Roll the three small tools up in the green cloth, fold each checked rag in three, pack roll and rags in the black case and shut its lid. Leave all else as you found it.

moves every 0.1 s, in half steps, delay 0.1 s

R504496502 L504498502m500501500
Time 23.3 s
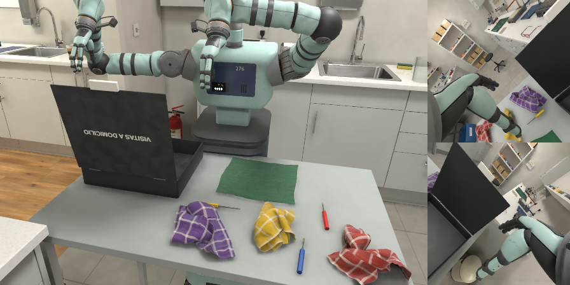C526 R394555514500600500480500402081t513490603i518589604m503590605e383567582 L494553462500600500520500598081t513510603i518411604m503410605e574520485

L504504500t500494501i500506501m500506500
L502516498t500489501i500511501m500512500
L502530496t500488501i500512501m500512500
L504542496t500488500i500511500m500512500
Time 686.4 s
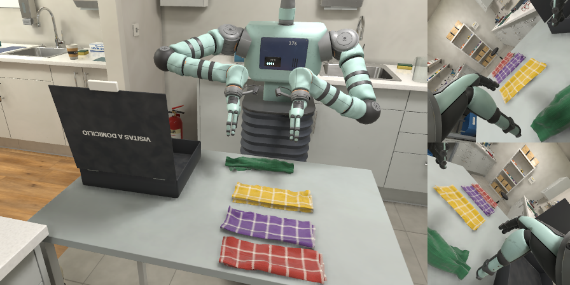C526 R515609511498599486480486403081t513490603i518589604m503589605e452559567 L565608500497599486520514597081t512510603i518413605m504411606e639599532

R504514504t500511501i500488501m500488500 L502514506t500486501i500510500m500512500
R504522504502500500500t500512500i500489500m500488500 L502522508502500500500t500493500i500508499m500513500
R506530506t500510500i500490500m500488500 L501530510t500496499i500502499m500506500
R506538508502500500500t500503500i500498500m500499500 L501540512504500498500t501500500m500501500
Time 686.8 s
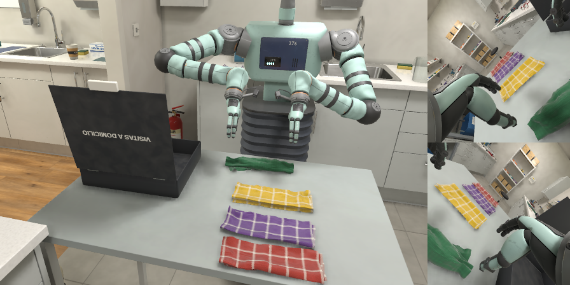C526 R516613511498599487480487403059t513503605i518574606m503575605e452563567 L565613501497599487520513597059t512496605i518425605m504425605e641600534

R506546508504500500500t501517499i500490499m500494499 L501544514t501491500i500506500m500502500
R506548508504500498500t500504500i500497500m500497500 L501548514504500500500t500499500i500503500
R508548508504502498500t500511499i500493499m500494499 L503548512504500500500t500493500i500504500e516504507
R506548506t500496500i500502500m500499500 L503548512t500502500i500499500e514502505
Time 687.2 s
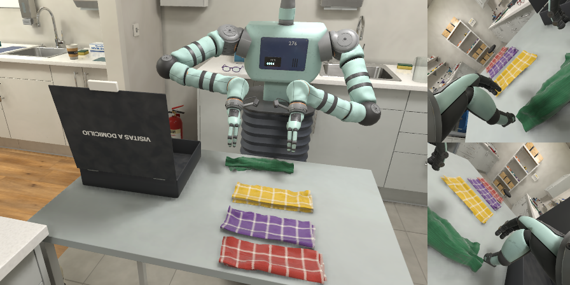C526 R517624513498599490480490403042t513513605i518567605m503569605e454570568 L565624504498600490520510597052t513492605i518428605m504427605e643602537

R506548506502500500500t500496500 L501548510502500500500e510504509
R504548506 L502548506e508504508
R502546504 L502548504e508504506
R500540502 L502542504t500501500e506504504
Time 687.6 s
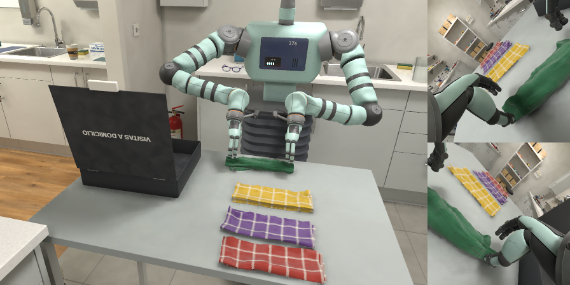C526 R517635514498600492479492403045t513511605i518568605m503568605e456576569 L565635505498600491520509598053t513493605i518427605m504427605e645604539

R502532500 L502532502
R502524500 L502522502
R500516502 L500514502
L500506502
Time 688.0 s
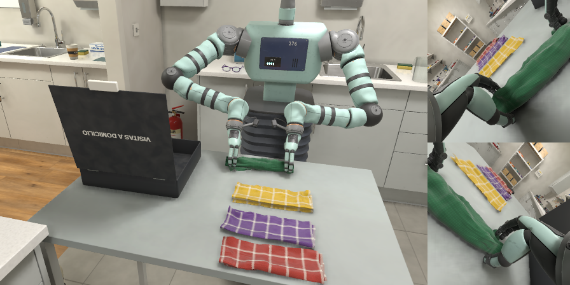C526 R517643514498600492479492403046t513510605i518568605m503568605e457579570 L565642505498600491520509598054t513493605i518427605m504427605e646604539

hold
R502500502 L502500502t500501500
hold
Rt500503500i500497500m500497500 Lt500497500i500504500m500503500
Rt500505500i500495500m500495500 Lt500495500i500505500m500505500
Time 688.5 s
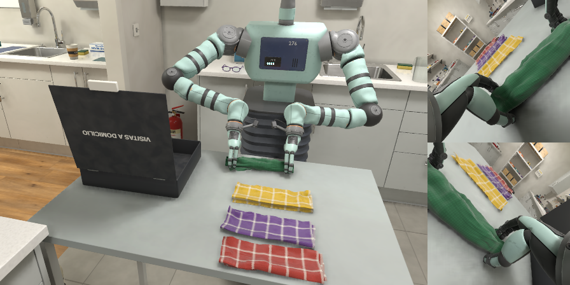C526 R517643514498600492479492402045t513511604i518568605m503568605e457579570 L565643506498600492520509598053t513493605i518427605m504427605e646604539

R500502502i500495500 L500502502i500505500m500505500
R500502500t500505500i500495500m500496500 Li500505500m500505500
Ri500495500m500496500 Lt500495500i500505500m500505500
Rt500505500i500495500m500496500 Lt500495500i500505500m500505500
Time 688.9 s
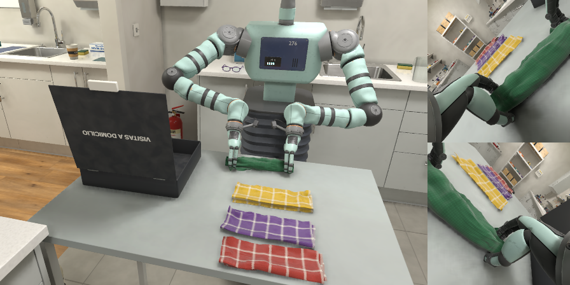C526 R518643514498600492480492402038t513512605i518562605m503563605e457579570 L565643506498600492520508598045t513491604i518434605m504433605e646604539

Rt500501500i500495500m500496500 Li500505500m500505500
Rt500501500i500495500m500496500 Li500505500m500505500
Ri500495500m500496500 Lt500495500i500505500m500505500
Rt500501500i500495500m500496500 Lt500495500i500505500m500505500
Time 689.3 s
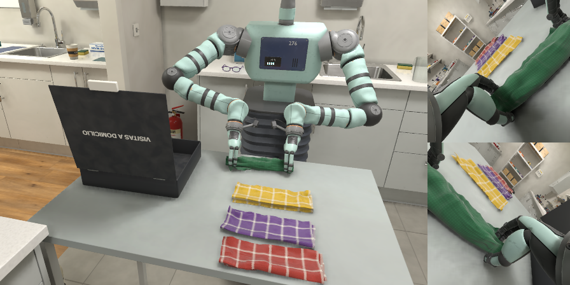C526 R517643514499600492480492402033t513512605i518556605m503558605e457579570 L565643506498600492520508598038t512490604i518440605m504440605e645604539

Ri500495500m500496500 Lt500494500i500505500m500505500
Ri500495500m500496500 Li500505500m500505500
Ri500495500m500496500 Lt500494500i500505500m500505500
Ri500494500m500496500 Lt500494500i500505500m500505500
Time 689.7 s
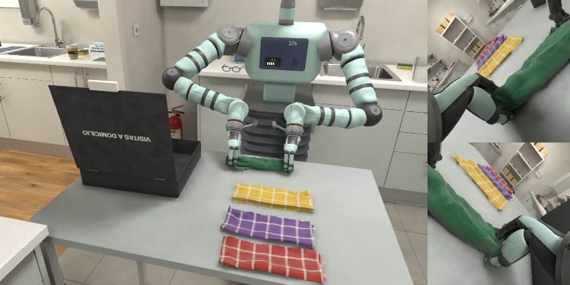C526 R517643514499600492480492402028t513511605i518550606m503553605e457579570 L565643506498600492520508598029t512487605i518446605m504446605e645604539

Ri500494500m500496500 Lt501494500i500505500m500505500
Ri500494499m500496500 Lt501493500i500505500m499505500
Ri500493499m500495500 Lt500493500i500506500m499505500
Rm500495500 Lt500492500i500506500m500505500
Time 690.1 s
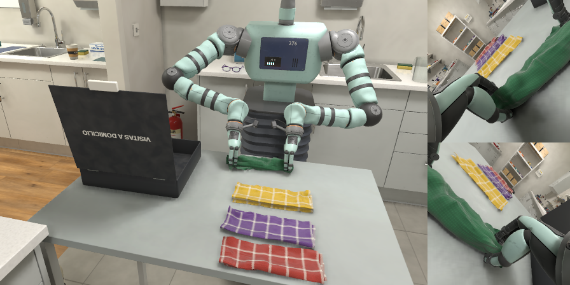C526 R517643514499600492480492402022t513512605i518543605m503548605e457579570 L565643506498600492520508598019t512484605i518452606m503452605e645604539

Ri500496499m500495500 Lt500492499i500506499m500505500
Rm500495500 Lt500491499i500507498m500505500
Rm500495500 Lt500492500m500505500
Rt500506500i500501500m500499500 Li500504499m500505500
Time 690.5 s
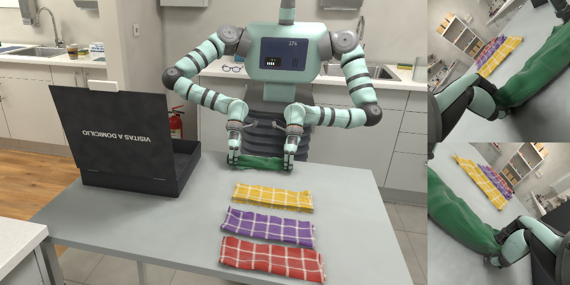C526 R517643514499600492479492402016t513512605i518539604m503542605e457579570 L565643506498600492520509598006t512477605i518459605m503458606e645604539

Rt501513499i499497499m500499499 Lt500493500
Rt501519497i499493497m500497498 Lt500491499
Rt501521495i498490495m501495497 Lt500490499
Rt501517496i498491496m501494498 Lt501492498i499503499m501503498
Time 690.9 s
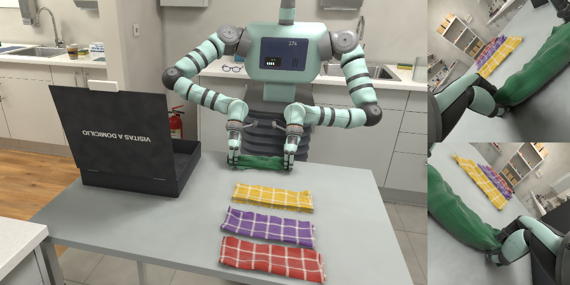C526 R517643514498600492479492402002t513523604i518536603m503539604e458580570 L565643506498600492520509598002t512474606i518460605m503460606e645604539

Lt501485496i499507497m501505497
Rm500495498 Lt502479493i498511495m501507496
Rt501516495m500494497 Lt502478492i498512494m501508496
hold
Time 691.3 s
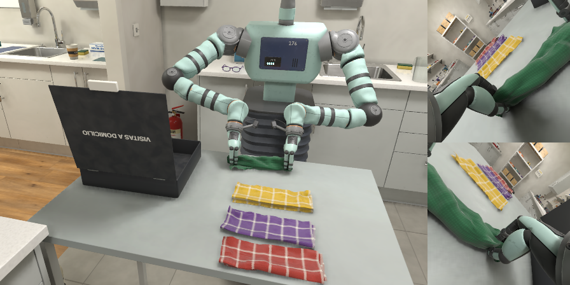C526 R517643514498600492479492403001t513523604i519536603m505538605e457580570 L565643506498600491520509598000t513473606i520461605m504460606e646604539

Rt501516496 Li496510495
Rm498495498 Li496511495
hold
Rm499495497 Li499512494
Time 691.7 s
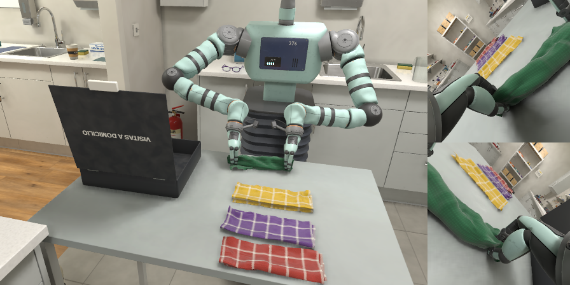C526 R517643514498600492479491403000t513524604i519536603m504537605e457580570 L565643506498600491520509597000t513473606i518460605m507460606e646604539

Rt501517495i497492496
hold
hold
R500496502e500492494 L502498502
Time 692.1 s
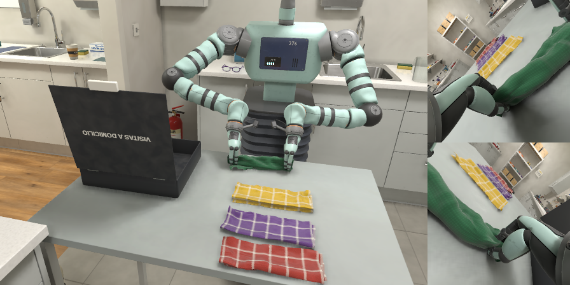C526 R517643514498600492479491403000t513524604i519537604m504537605e457580570 L565643506498600491520509597000t513473606i518460605m507460607e646604539

R500492500e498490494 L502494500
R502486500 L502488500
R502480502 L502482502
R500476502 L502476502
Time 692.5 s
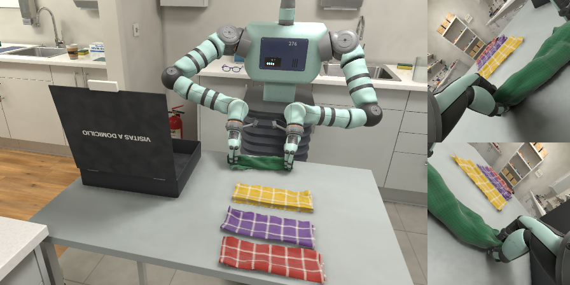C526 R517642514498600492479492402000t513524604i519537604m504537605e457578569 L565642505498600492520509598000t513473605i518460605m507460606e646604539

R500474502 L502472500
R500474502 L502474500
R500478500 L500480500
R500484500 L500484500
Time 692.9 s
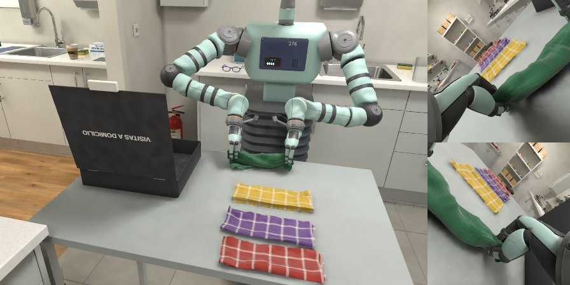C526 R517637514498600492479491403000t513524604i519537604m504537605e456575569 L565637505498600491520509597000t513473605i518460605m507460606e645604539

R500488502 L502488500
R502492502 L502492502e500492494
hold
hold
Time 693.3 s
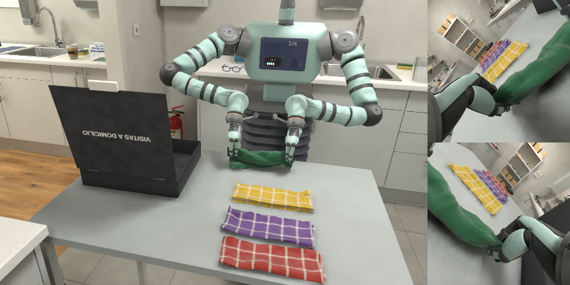C526 R517635513498600492479491403000t513524604i519537604m504537605e456575569 L565635505498600491520509598000t513473605i518460605m507460606e645603538

hold
hold
hold
hold
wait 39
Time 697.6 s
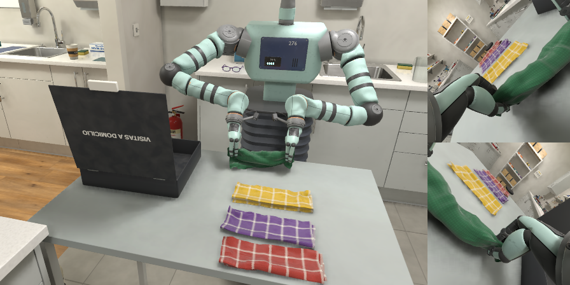C526 R517635513498600492479491403000t513524604i519537604m504537605e456575569 L565635505498600491520509598000t513473605i518460605m507460606e645603538

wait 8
R500490500 L500490500
R500484498 L500484498
R500476498 L500478496
R498468496 L500470494
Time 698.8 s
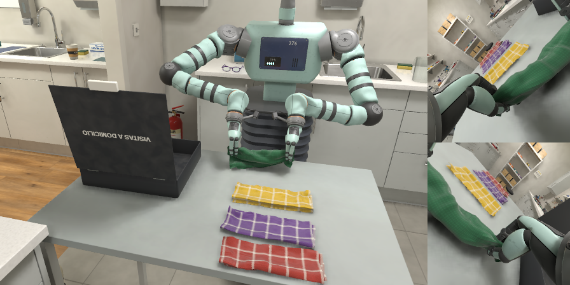C526 R517632513498600492479492403000t513524604i519537604m504537605e455573569 L565632504498600491520509597000t513473605i518460605m507460606e645603538

R498462494 L500462494
R500456492 L500456492
R501454490e497468488 L499454490
R499454488 L499454490
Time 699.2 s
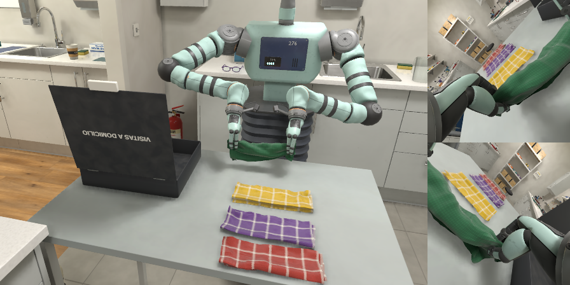C526 R517624511498600492479491403000t513524604i519537604m504537605e454568567 L565624502498600491520509597000t513473605i518460605m507460606e643601536

R497458486 L497458486e489484479
R497460482 L495462480
R495462476 L496462474
R496464472 L496464472
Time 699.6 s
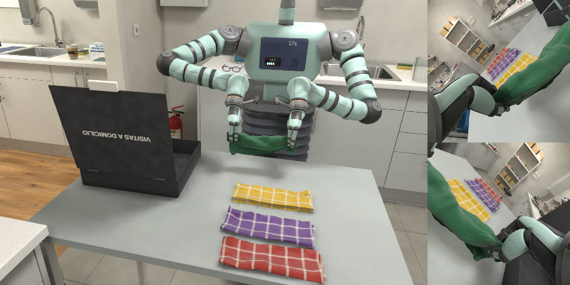C526 R516615506498600492479492402000t513524604i519537604m504537605e454562565 L564615497498600492520509598000t513473605i518460605m507460606e640598531

R494466472498500502500 L496466472498500500500
R494466472 L496466472
R496466472498500500500 L496466472
R496466474 L494466472498500502500
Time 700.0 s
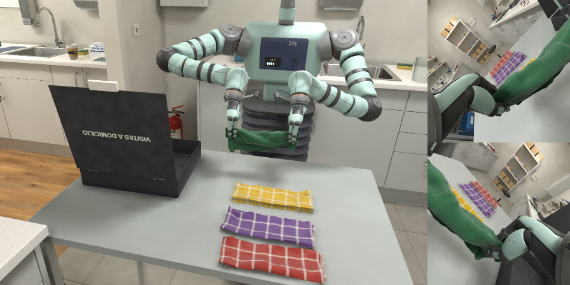C526 R514608499498600491479491403000t513524604i519537604m504537605e455558563 L562608490498600491520509597000t513473605i518460605m507460606e637594527

R495472476 L496470474
R497476480 L497476480
R499480486498500500500 L499480486
R498484492 L498486492
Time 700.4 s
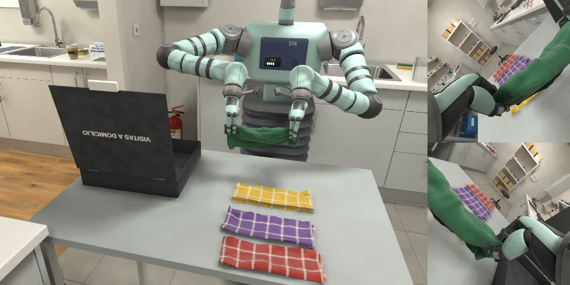C526 R513603494498600490480490403000t513524604i519537604m504537605e455555562 L561603485498600490520510597000t513473605i518460605m507460606e635590525

hold
hold
R502496502 L502496502
hold
hold
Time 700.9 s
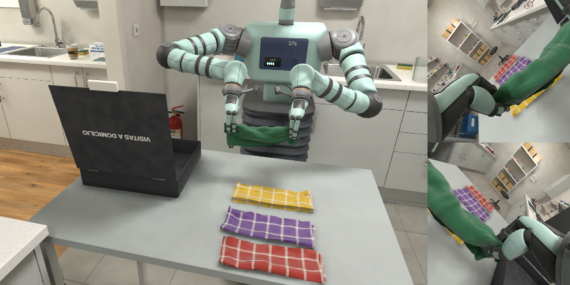C526 R513602494498599490479490403000t513524604i519537604m504537605e455555561 L561603484498599490520510597000t513473605i518460605m507460606e635590524

hold
B500499500
B500497500
B500496500
B500494500
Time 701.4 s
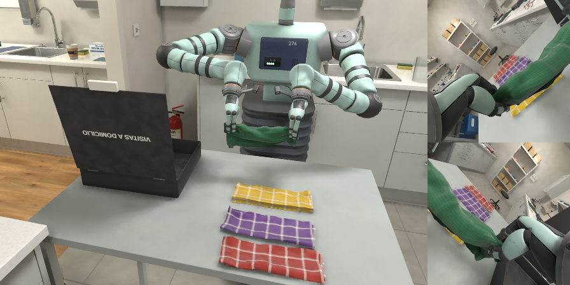C526 R512602494498599490479490403000t513524604i519537604m504537605e454555562 L560603485498599490520510597000t513473605i518460605m507460606e634590525

B500493500
B500492500
B500491500
B500490500
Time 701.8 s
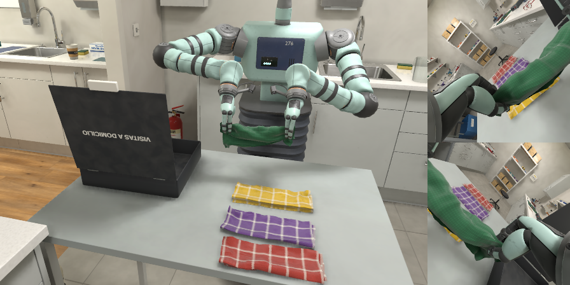C526 R508602494498599490479490403000t513524604i519537604m504537605e451555562 L557603485498599490520510597000t513473605i518460605m507460606e631590525

B500490500
B500490500
B500491500
B500492500
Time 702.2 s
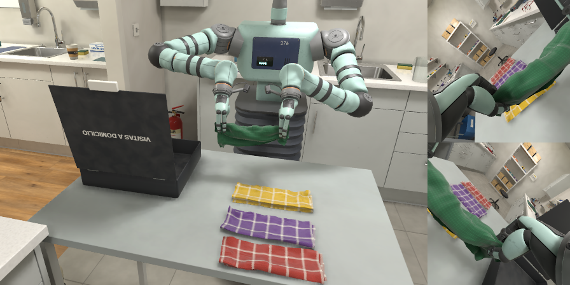C526 R504603495498599490479490403000t513524604i519537604m504537605e446555563 L552603486498599490520510597000t513473605i518460605m507460606e626590526

B500493500
B500495500
B500496500
hold
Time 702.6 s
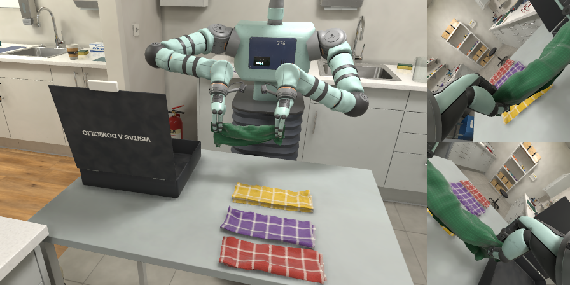C526 R501603496498599490479490403000t513524604i519537604m504537605e444555564 L550603487498599490520510597000t513473605i518460605m507460606e624590527

hold
hold
B500499500
hold
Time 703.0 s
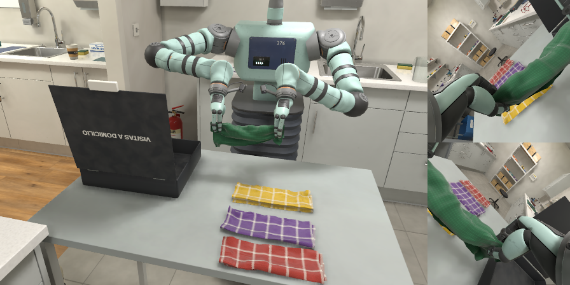C526 R502602496498599490479490403000t513524604i519537604m504537605e444555564 L550603487498599490520510597000t513473605i518460605m507460606e623590527

B500499500
B500498500
B500498500
B500498500
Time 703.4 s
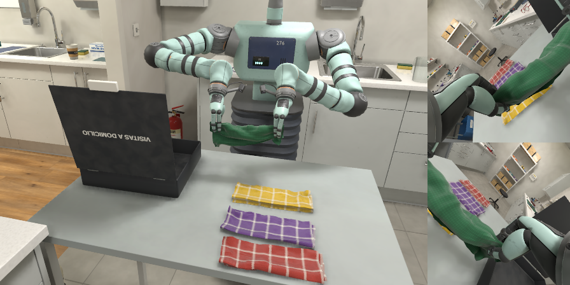C526 R501603496498599490479490403000t513524604i519537604m504537605e443555564 L549603487498599490520510597000t513473605i518460605m507460606e623590527

B500497500
B500497500
B500497500
B500496500
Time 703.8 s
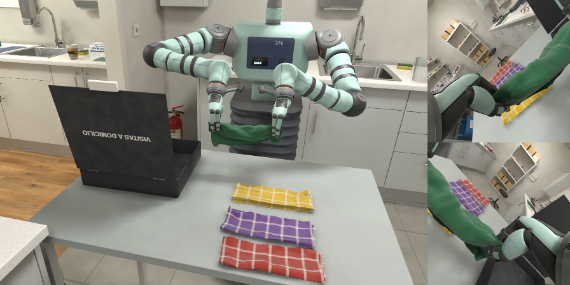C526 R499602496498599490479490403000t513524604i519537604m504537605e442555564 L547603487498599490520510597000t513473605i518460605m507460606e622590527

B500496500
B500496500
B500496500
B500495500
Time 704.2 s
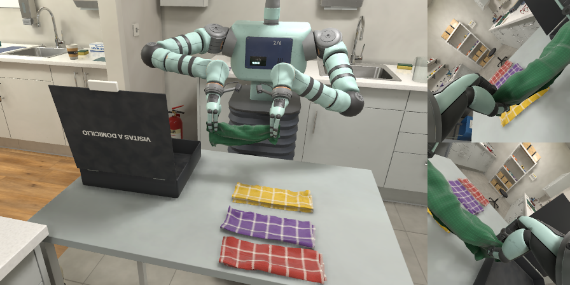C526 R498602497498599490479490403000t513524604i519537604m504537605e440555565 L546603488498599490520510597000t513473605i518460605m507460606e620590527

B500495500
B500495500
B500495500
B500495500
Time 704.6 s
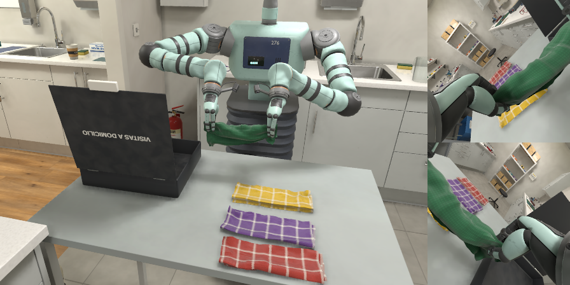C526 R495602497498599490479490403000t513524604i519537604m504537605e438555565 L543603488498599490520510597000t513473605i518460605m507460606e618590528

B500495500
B500495500
B500495500
B500495500
